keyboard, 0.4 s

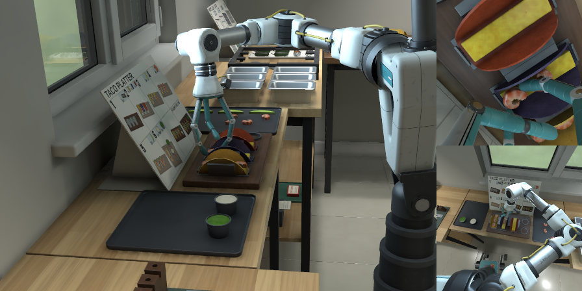R -37 565 1448, 5 99 -16, 29 -17 -94, 58, tips 0 53 154, 19 11 199, -28 15 201. Camera 614, -2 36 93, 100 4 0

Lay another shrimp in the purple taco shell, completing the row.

> r5 z2 middle -2 2 0
